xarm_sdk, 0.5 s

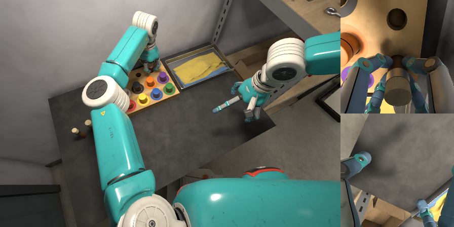R 369 0 171, 1 0 -100, 95 30 1, 92, tips 0 -53 123, 96 0 108, 0 52 123, -96 0 109. L 610 326 56, 1 -1 -100, 30 95 -1, 22, tips 0 18 124, 18 0 123, 0 -17 124, -18 0 123. Base. Camera 122 248 642, 41 -3 -91, 2 -100 4
right.set_servo_cartesian([369.3, 0.4, 171.4, 179.6, 0.0, 107.7])
right.set_gripper_position(620)
right.move_thumb(0.0, -53.0, 122.9)
right.move_index(96.4, 0.0, 108.4)
right.move_middle(0.0, 52.4, 123.4)
right.move_ring(-95.7, 0.0, 109.1)
left.set_servo_cartesian([609.6, 326.2, 56.0, -179.6, 0.6, 162.3])
left.set_gripper_position(150)
left.move_thumb(0.0, 18.4, 123.6)
left.move_index(17.7, 0.0, 123.2)
left.move_middle(0.0, -17.2, 123.9)
left.move_ring(-18.3, 0.0, 123.3)
base.move(0.0, 0.0, 0.0)

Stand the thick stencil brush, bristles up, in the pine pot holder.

right.set_servo_cartesian([369.8, 0.6, 171.2, 179.6, 0.0, 107.7])
right.set_gripper_position(623)
right.move_thumb(0.0, -53.0, 123.3)
right.move_index(96.1, 0.0, 108.6)
right.move_middle(0.0, 52.7, 123.4)
right.move_ring(-96.7, 0.0, 108.5)
left.set_servo_cartesian([609.3, 326.5, 55.7, -179.8, 0.6, 162.0])
left.set_gripper_position(237)
left.move_thumb(0.0, 25.3, 123.9)
left.move_index(24.4, 0.0, 123.6)
left.move_middle(0.0, -26.1, 124.2)
left.move_ring(-25.2, 0.0, 123.7)
base.move(0.3, 0.0, 0.0)
